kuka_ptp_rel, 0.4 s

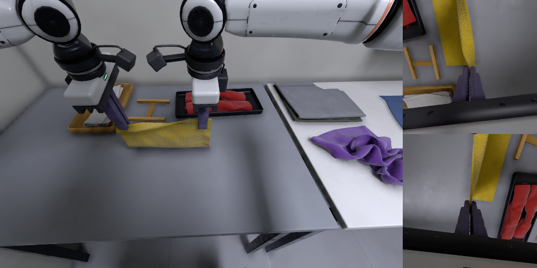R joints 108 13 -97 91 100 -85 -15, 470 -4 154, 15 1 -99, 99 4 15, 4. L joints 109 48 -97 109 96 -88 -28, 468 211 154, 15 1 -99, -99 -3 -15, 5. Torso joints 279. Base. Head 0 48. Camera 149 0 467, 67 0 -74, 0 -100 0

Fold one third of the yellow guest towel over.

R: PTP_REL {A1 -2.03, A2 0.84, A3 -0.80, A4 5.19, A5 -0.36, A6 1.11, A7 4.24}
R: GRIP(5.0)
L: PTP_REL {A1 -1.15, A2 2.03, A3 -2.08, A4 5.35, A5 -0.06, A6 1.83, A7 3.21}
L: GRIP(6.0)
